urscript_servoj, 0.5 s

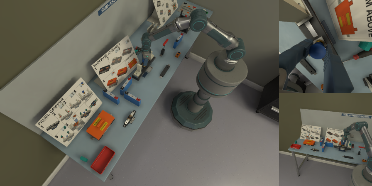R joints -43 54 76 0 49 163, 522 453 128, 1 0 -100, 87 -50 0, 35. Torso joints 306. Base. Camera -131 1174 1334, 32 -35 -88, -66 -75 6
servoj([-0.7440, 0.9370, 1.3349, -0.0019, 0.8582, 2.8380])
rq_move(156)
set_torso([0.306])
set_base([0.000, 0.000, 0.0000])

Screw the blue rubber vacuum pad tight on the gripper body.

servoj([-0.7425, 0.9397, 1.3276, 0.0016, 0.8728, 2.8421])
rq_move(113)
set_base([0.000, 0.000, -0.0001])
